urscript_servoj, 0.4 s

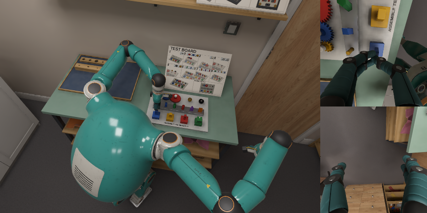R joints 104 141 -70 109 115 -99 -30, 271 -555 1013, 0 0 -100, 89 46 0, 126, tips 0 -75 146, 12 74 147, -12 74 147. L joints 124 45 -74 127 -78 86 -40, 323 12 898, -1 0 -100, -87 -50 1, 0, tips 0 3 143, 12 -3 146, -12 -4 146. Torso joints 373. Base. Camera -239 -380 1824, 50 33 -80, 60 -79 5
servoj([1.8225, 2.4530, -1.2147, 1.9006, 2.0117, -1.7210, -0.5213]) # right
rq_move(0) # right
set_thumb([0.000, -0.075, 0.146]) # right
set_index([0.012, 0.074, 0.147]) # right
set_middle([-0.012, 0.074, 0.147]) # right
servoj([2.1626, 0.7828, -1.2966, 2.2247, -1.3554, 1.5063, -0.7050]) # left
rq_move(255) # left
set_thumb([0.000, 0.003, 0.143]) # left
set_index([0.012, -0.003, 0.146]) # left
set_middle([-0.012, -0.004, 0.146]) # left
set_torso([0.373])
set_base([0.000, 0.000, 0.0000])

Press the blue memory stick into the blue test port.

servoj([1.8226, 2.4535, -1.2156, 1.9011, 2.0115, -1.7203, -0.5215]) # right
servoj([2.1775, 0.7881, -1.2802, 2.2184, -1.3299, 1.5186, -0.7100]) # left
set_thumb([0.000, -0.001, 0.141]) # left
set_index([0.012, 0.001, 0.143]) # left
set_middle([-0.012, -0.001, 0.144]) # left
